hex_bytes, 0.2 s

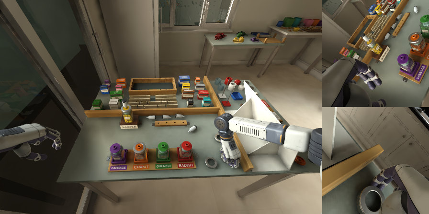R 356 683 285, 0 100 0, 38 0 -93, 55, tips 15 9 125, 24 79 126, 7 80 126, -10 40 66, -21 39 59. L -360 397 187, 0 100 0, -46 0 -89, 26, tips 15 -26 124, 23 -67 125, 6 -67 125, -10 -40 66, -21 -39 60. Base. Camera 699, 0 72 70, 100 0 0

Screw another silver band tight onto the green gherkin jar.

8008008008008008009E58239907A17F076B7DB7F374D7C68017FD7E27FD7F97EF800800800800800800BB0800800800800800800800800800800800800800800800800800800
